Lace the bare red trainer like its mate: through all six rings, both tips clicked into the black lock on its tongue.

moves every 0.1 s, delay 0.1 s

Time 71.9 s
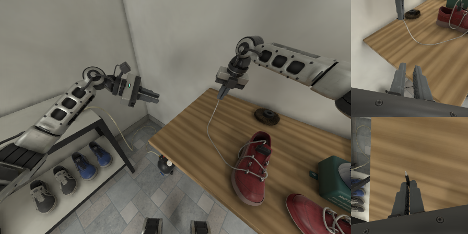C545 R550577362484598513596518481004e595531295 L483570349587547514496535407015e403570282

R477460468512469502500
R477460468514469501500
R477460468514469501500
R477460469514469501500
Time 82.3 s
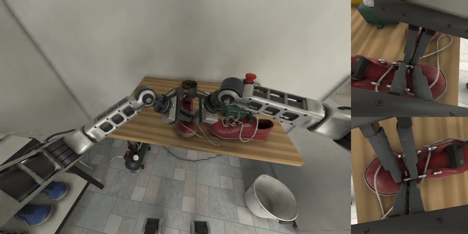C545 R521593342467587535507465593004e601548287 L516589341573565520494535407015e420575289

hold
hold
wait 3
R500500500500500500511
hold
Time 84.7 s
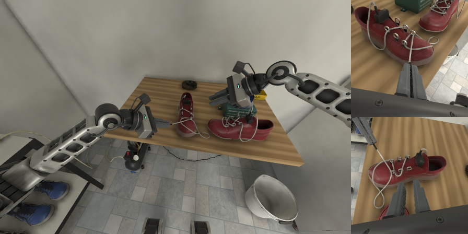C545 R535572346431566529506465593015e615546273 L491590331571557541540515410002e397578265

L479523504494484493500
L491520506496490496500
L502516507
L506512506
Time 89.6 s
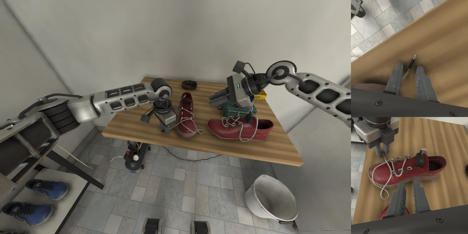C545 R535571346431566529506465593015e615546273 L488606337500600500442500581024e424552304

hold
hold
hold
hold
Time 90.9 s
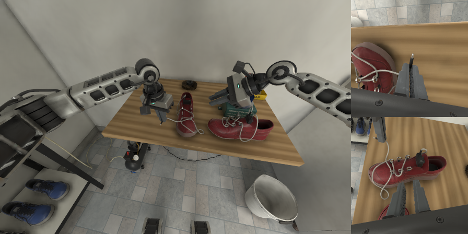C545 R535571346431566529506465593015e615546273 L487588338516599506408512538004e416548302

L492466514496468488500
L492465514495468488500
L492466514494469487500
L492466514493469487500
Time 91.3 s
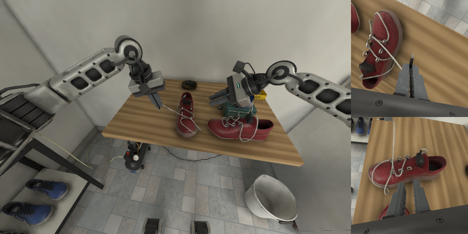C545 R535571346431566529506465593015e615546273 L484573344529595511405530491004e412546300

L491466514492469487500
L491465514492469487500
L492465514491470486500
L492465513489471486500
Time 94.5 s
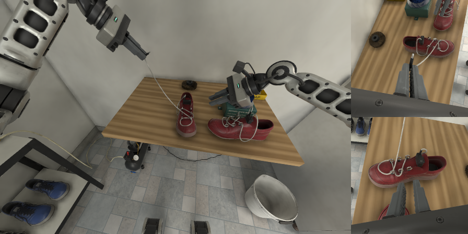C545 R535571346431566529506465593015e615546273 L473533360559577525494535406004e407534300

L491489503501500501500
L497500500501499502500
L508519495500499503500
L520537489500498505500
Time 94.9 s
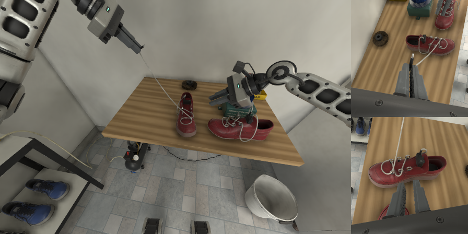C545 R535571346431566529506465593015e615546273 L470530360557578526494536407004e406533299

L526548486500498506500
L528550484500498506500
R499501500 L528551484500498505500
R496502499 L528552485501498505500
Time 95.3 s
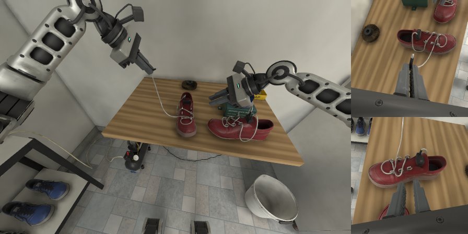C545 R535571346431566529506465593015e615546273 L480548355551582528494535407004e406540299

R487504497500500501500 L526554487501498506500
R478507495500499502500 L523555490500498505500
R470512494500499502500 L519555494500499503500
R466515495500499502500 L516553497500500502500
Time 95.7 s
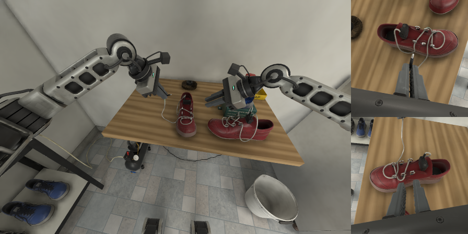C545 R530573345430565529506465593015e614547274 L491571350543585530494535407004e410550298

R471518498 L514544501
R480518502500500501500 L513534503
R490514504 L509521504
R495510503 L505511503
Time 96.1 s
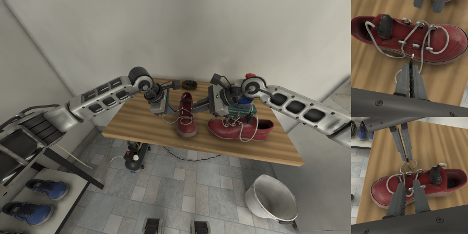C545 R518580344428564528506465594015e609552279 L498590350541586530494535407004e414558297

L502504501
hold
L500500500
hold
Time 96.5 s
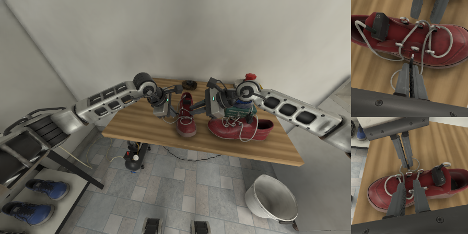C545 R517583345428564528506465593015e608553279 L499593350541586530494535407004e415559297

hold
hold
hold
L500499500
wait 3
L502500500500500498500e501505498
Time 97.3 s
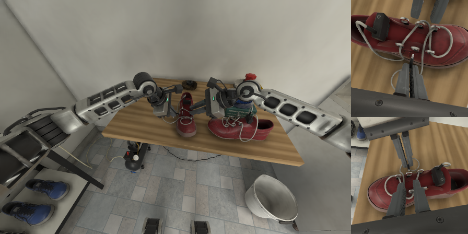C545 R517583345428564528506465593015e608553279 L499593350541586530494535407004e415559297

R499501501 L504500500500501497500
R496502501 L506499499500502496500
R492503502 L509497498500502495500
R489504503 L510497498500501496500
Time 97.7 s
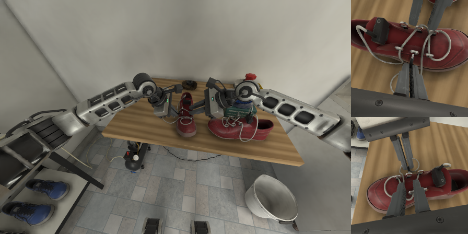C545 R516583346428564528506465594015e607553280 L501593350546584529494536407004e416561297

R487506504 L510497498
R488507504 L507497499
R491508503 L504498499
R494506502 L502499499
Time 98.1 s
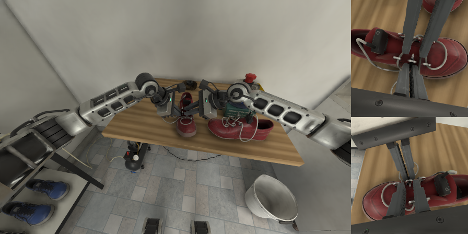C545 R511586347428564528506465593015e603555283 L505591349548583529494536407004e417561297

R497504502
R498502501
hold
R500500500
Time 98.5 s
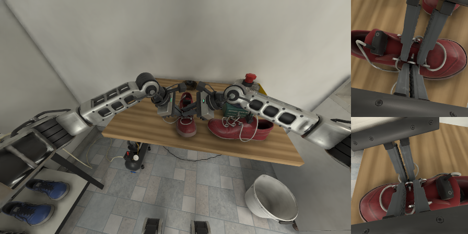C545 R509588348428564528506465594015e602556283 L505591349548583529494536407004e418561297

R500500500500500500485
hold
hold
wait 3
L501500500500500500511
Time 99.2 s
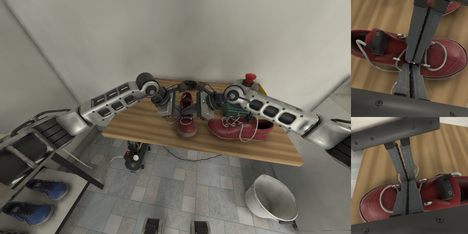C545 R509588348428564528506465594002e602556283 L505591349548583529494536407004e418561297

hold
L500500500
R500500500
R501499500 L499499500
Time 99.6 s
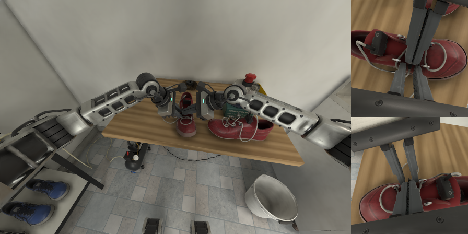C545 R509588348428564528506465593002e602556283 L505591349548583529494536407015e418561298

R503499500 L498497499
R505498499 L498493498499501499500
R508497498 L498489497499502496500
R510495497 L499487497499503493500
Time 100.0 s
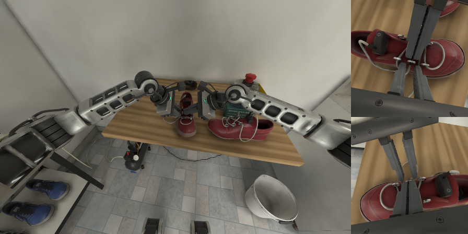C545 R511587347428564529506465593002e603555282 L504588348550582527494535407015e417560297

R512494497 L500486497499504489500
R511492497e509492495 L502486498499505485500
R509489497500499501500 L503486499499506484500
R505485497501498504500 L503486499499506484500
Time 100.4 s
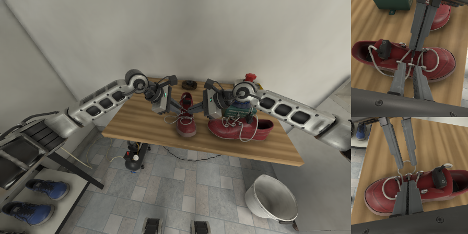C545 R515584346428563528506465593002e606554281 L505583348565572523494535407015e413562295

R500482499501497508500 L503486499499506484500
R496483500501497510500 L503489499499505487500
R495486502501498508500 L502492500499503491500
R496492501500498505500 L502496500499502495500
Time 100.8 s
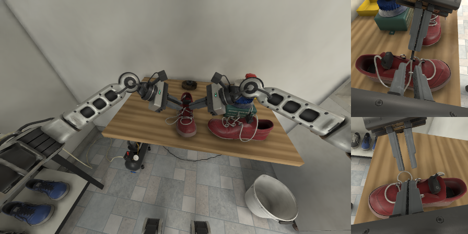C545 R515577346421555526506464593002e608554279 L506578347580558516494535407015e411565291

R498497500 L503499499500501498500
L506502500
L510504500
L510504501
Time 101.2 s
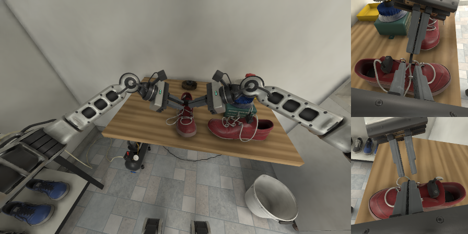C545 R515575346419552525506465593002e607555279 L508578347582555515494535407015e412567291

L507503501
L503502501
L501501500
hold
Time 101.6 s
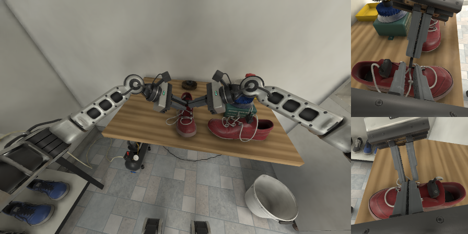C545 R515575346419552525506465593002e607554279 L510579348582555515494535407015e414567292

L500500500500500500485
L500500500
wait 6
R499501500
hold
hold
hold
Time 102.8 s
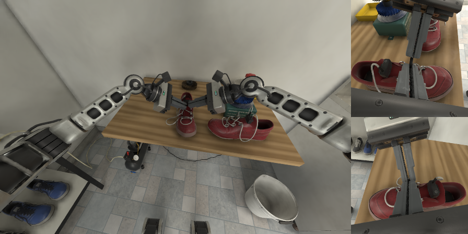C545 R514576346419552525506465593002e607555279 L510579347582555515494535407004e414567292

R500500500500500500513
hold
hold
hold
R502500500
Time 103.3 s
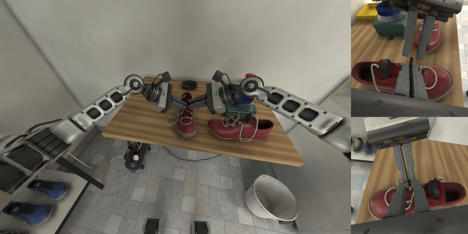C545 R514576346419552525506465593015e607555279 L511579347582555515494535407004e414567292

R506500499
R512501500501501499500 L500500500500499504500
R517501500502503498500 L500500501500497510500
R519503502505506496500 L500500502501494517500
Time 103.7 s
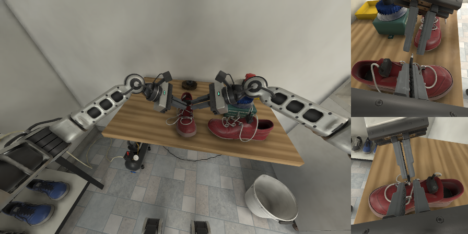C545 R518576346419553527507464593015e609554277 L511579347579559516493535406004e414567292

R517505504508509493500 L500500503502491523500
R514506506510511491500 L499499504502489527500
R513505507511512490500 L498499505502489529500
R512506506510512491500 L498499505502489529500
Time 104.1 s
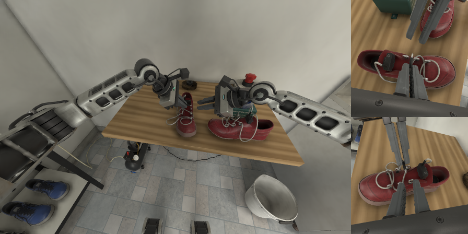C545 R525578348430557544515451586015e613552273 L510579349552581527494535406004e420557300

R511505505509511492500 L499500505502489528500
R509504505508509493500 L499503505502491524500
R505502503505505496500 L499507505502494517500
R501501501502502498500 L499509505501497510500
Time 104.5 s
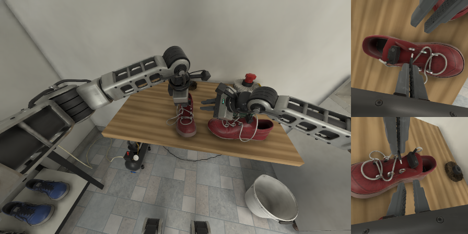C545 R529580350444557560520439577015e615552271 L510579351514593534494535407004e435545308

L500508504
L500506502
hold
hold
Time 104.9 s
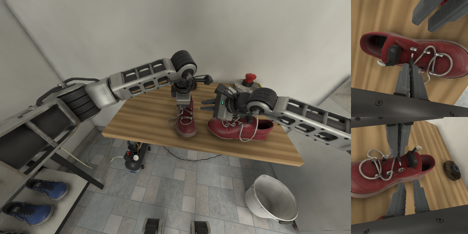C545 R529580350445557561521438576015e615552271 L510583353507594535493535407004e439544309

hold
L501501500500499501500
R500500501 L503502500500498503500
R498502502 L505503501500498504500
R495505503 L506504501
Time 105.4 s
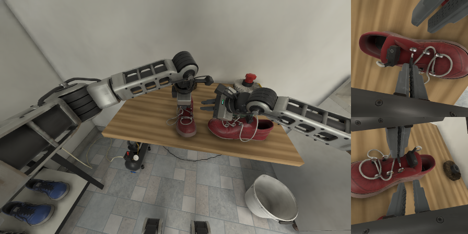C545 R529580350445557561520438576015e615552271 L510583352505594535494535407004e441544309

R492509504 L507505502500500499500
R489511505 L508506502500502495500
R488512506 L508506502500503492500
R489512506 L506505502500503492500
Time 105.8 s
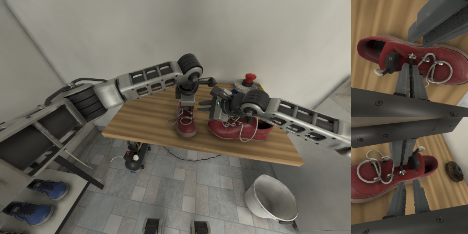C545 R526583352445557561521438576015e612555273 L513585353506594535494535406004e443545309

R491511505 L504503501500502495500
R492509504500500501500 L502502500500501497500
R495506503
R497504502
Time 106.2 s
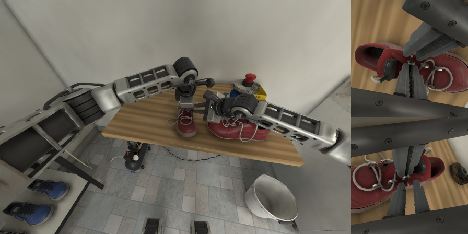C545 R522588354445557561521438576015e608558276 L515587354515593534494535407004e441547308

hold
hold
R499502501500500500486
hold
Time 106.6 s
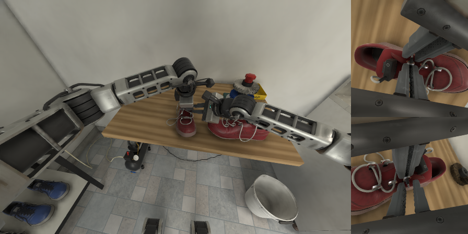C545 R521588355445556561521438576014e608559276 L515587354515593534494535407004e440547308

hold
hold
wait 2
L501499499499500500511
hold
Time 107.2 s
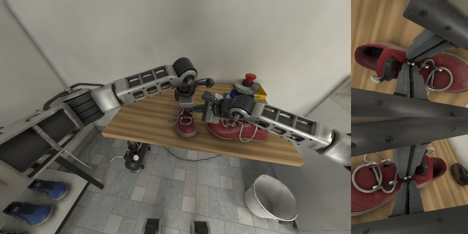C545 R521589354445556561521438576003e608559276 L515587354515593534494535407005e441547308

hold
hold
R500501501500501499500 L500499500500501498500
R502501501500501497500 L499497499500502496500
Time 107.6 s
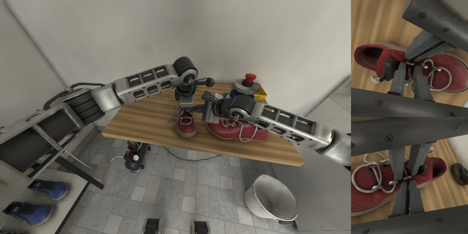C545 R521589355445557561521438576004e608559276 L515586354515593534494535406015e441547308

R504501500499502494500 L497494498500503492500
R506501500499503491500 L493489497499505487500
R507500500499504488500 L491482496499506483500
R508499499499505486500 L489477496499507482500
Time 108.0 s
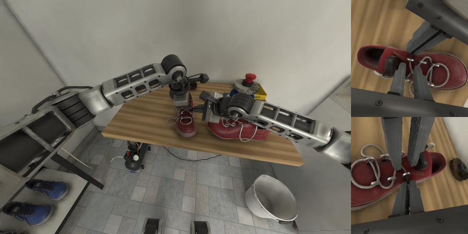C545 R523589355453563563517437576004e607558277 L513583352531590532494535406015e434549307

R511499498499506485500e495491511 L488475495499507482500e469511488
R513497498499506485500 L487474495498507482500
R516491498499505487500 L486474495498508482500
R521485497500504489500 L486473496499507482500
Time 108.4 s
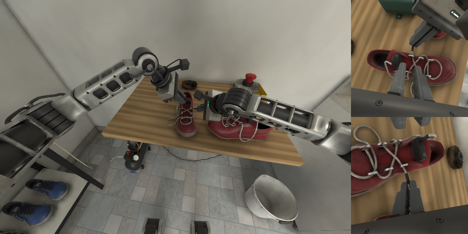C545 R528588354473571565510435576004e605555281 L508571350557578525494535406015e420553302

R527477498501504492500 L489476496499506484500
R531470500501503495500 L492481497499505487500
R532467503501502497500 L495488498499504491500
R532466505502501498500 L497495499
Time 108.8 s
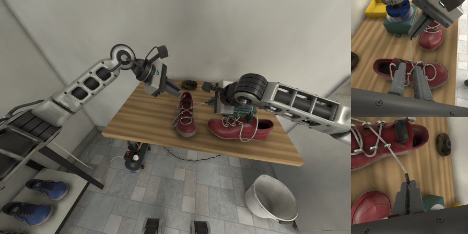C545 R540577354484573567507433574004e609548280 L503562349575564519494535407015e412556297

R531465507502501498500
R531465508502502497500
R531466507502502497500
R530467507502502497500
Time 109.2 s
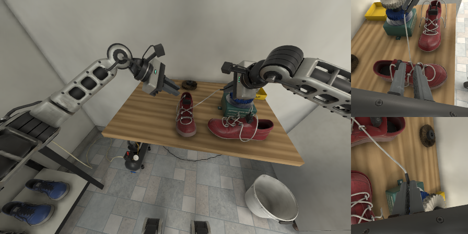C545 R553562356488571569506431572004e615541276 L503561349576563518493535407015e411556296

R525471506
R518480504501501498500
R510489503
hold
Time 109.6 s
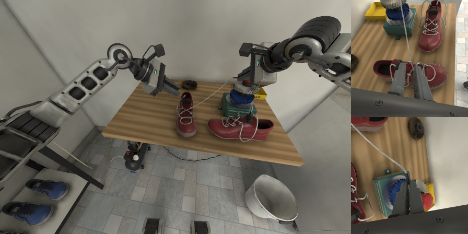C545 R563551359491570571505429571004e617536273 L503561349576563518493535407015e411556296

hold
hold
hold
R496502499498499502500
R490505498496498504500
